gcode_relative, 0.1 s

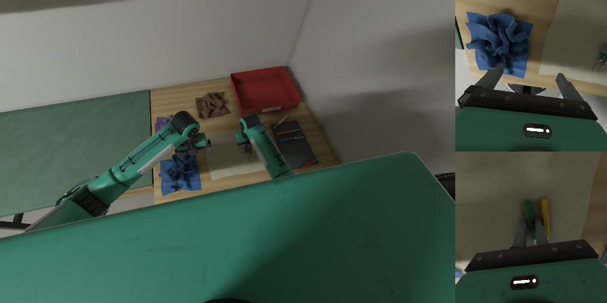R 537 -204 15, 0 0 -100, 0 -100 0, 17. L 478 46 150, -1 0 -100, 0 -100 0, 110. Base. Head -12 62. Camera 118 -14 832, 45 -10 -89, -21 -98 0

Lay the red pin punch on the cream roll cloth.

T1 G91 G1 X0.0 Y0.0 Z0.0 A0.0 B0.0 C0.0 S27.3
